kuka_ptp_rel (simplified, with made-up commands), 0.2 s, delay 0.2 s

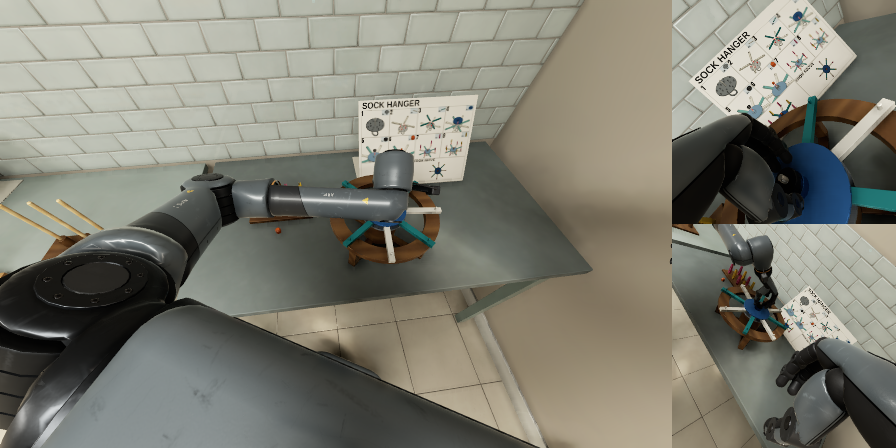R joints 57 129 -56 116 149 -61 -55, 421 -420 1152, 1 0 -100, 62 79 0, 38, tips 17 20 124, 26 74 124, 6 74 124, -13 40 67. L joints 51 39 -64 110 26 -89 86, 575 37 957, 0 -1 -100, -98 -18 1, 36, tips 17 -20 123, 26 -73 125, 6 -73 124, -13 -40 67. Torso joints 700. Base. Camera 119 24 1445, 55 20 -81, 35 -94 0

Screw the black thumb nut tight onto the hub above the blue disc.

R: PTP_REL {A1 -0.06, A2 -0.18, A3 -0.14, A4 -0.24, A5 0.00, A6 -0.02, A7 -0.18}
R: GRIP(38.0)
L: PTP_REL {A1 0.12, A2 -0.25, A3 -0.08, A4 -0.29, A5 -0.03, A6 -0.17, A7 0.12}
L: GRIP(35.9)
